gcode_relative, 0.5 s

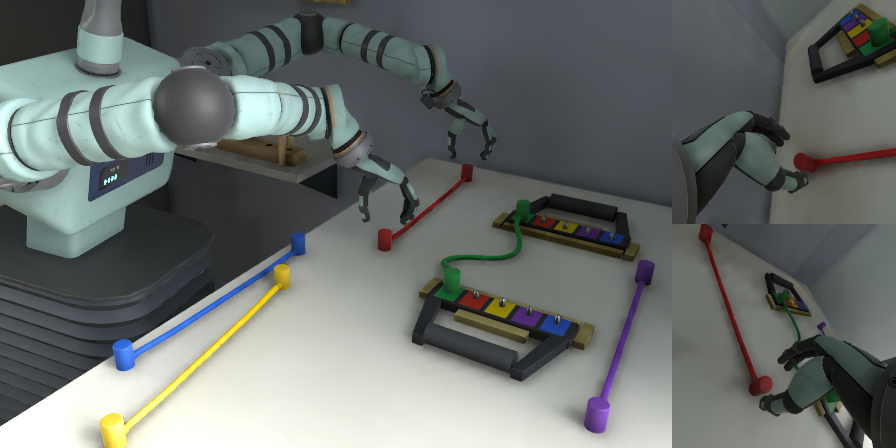R 531 133 60, 0 0 -100, 93 37 0, 48, tips 12 9 105, 20 70 105, 5 69 105. L 581 489 59, 0 0 -100, -93 -37 0, 48, tips 12 -9 104, 20 -70 105, 5 -70 105. Base. Camera 860 -806 516, -37 83 -43, 91 40 0

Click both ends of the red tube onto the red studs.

T1 G91 G1 X-1.3 Y1.0 Z-20.4 A0.0 B0.0 C0.0 S24.6
T1 M100 (thumb) 0.0 12.6 0.0
T1 M100 (index) 0.0 -12.2 0.0
T1 M100 (middle) 0.1 -12.3 0.1
T2 G91 G1 X-0.6 Y0.3 Z-19.5 A0.0 B0.0 C0.0 S24.4
T2 M100 (thumb) 0.0 -13.7 0.0
T2 M100 (index) 0.0 12.7 0.0
T2 M100 (middle) 0.0 12.6 0.1
